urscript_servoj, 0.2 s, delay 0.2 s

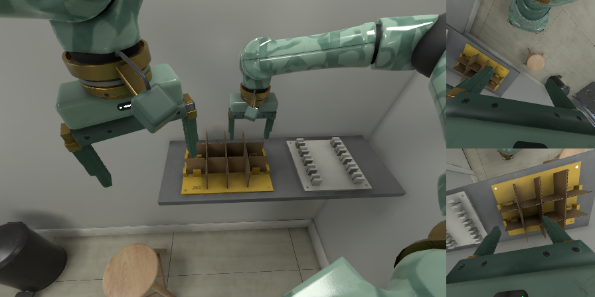R joints 114 51 -117 101 124 -89 96, 488 -289 160, 1 0 -100, 40 92 1, 88. L joints 126 9 -92 103 152 -104 125, 348 -26 327, 0 0 -100, 0 100 0, 110. Torso joints 348. Base. Camera 135 -36 545, 63 -31 -72, -44 -90 0
servoj([1.9857, 0.8969, -2.0427, 1.7601, 2.1639, -1.5490, 1.6692]) # right
rq_move(52) # right
servoj([2.1944, 0.1611, -1.6071, 1.7974, 2.6479, -1.8225, 2.1838]) # left
rq_move(0) # left
set_torso([0.348])
set_base([0.000, 0.000, 0.0000])

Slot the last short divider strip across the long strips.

servoj([2.0458, 0.9105, -2.0453, 1.8170, 2.2164, -1.6023, 1.7245]) # right
rq_move(0) # right
set_base([0.000, 0.000, -0.0001])
